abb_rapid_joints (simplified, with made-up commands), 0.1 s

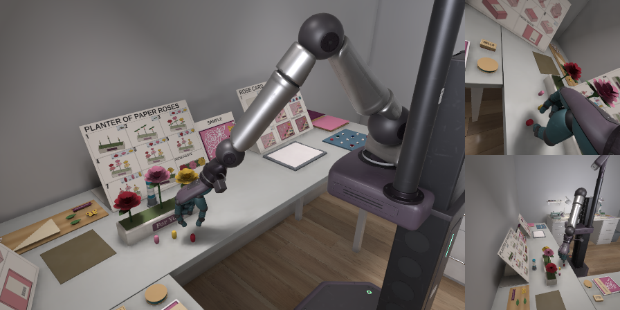R joints -67 46 -10 99 18 -1 -6, 359 488 67, 1 0 -100, 65 76 1, 13, tips 16 27 124, 16 66 125, 6 44 72, -10 40 63, -22 39 57. Torso joints 655. Base. Camera -281 906 645, 67 -60 -44, -68 -74 -2
MoveAbsJ [-66.8,45.6,-10.3,98.8,18.1,-0.8,-5.9], v10, fine, tool0;
g_MoveTo 13.0;
Set_thumb [15.5,27.0,123.6];
Set_index [15.5,66.3,124.7];
Set_middle [6.3,43.6,71.6];
Set_ring [-9.8,40.5,63.2];
Set_little [-21.6,39.1,57.0];
Set_torso [654.9];
Set_base [0.0,0.0,0.0];

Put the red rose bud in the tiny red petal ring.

MoveAbsJ [-66.4,46.3,-9.9,98.7,18.0,-1.4,-5.9], v30, fine, tool0;
g_MoveTo 13.1;
Set_thumb [15.4,26.9,123.6];
Set_index [15.3,66.9,124.7];
Set_middle [6.2,43.6,71.5];
Set_ring [-9.9,40.9,63.9];
Set_little [-21.4,39.1,56.9];
Set_base [-0.1,0.1,0.0];
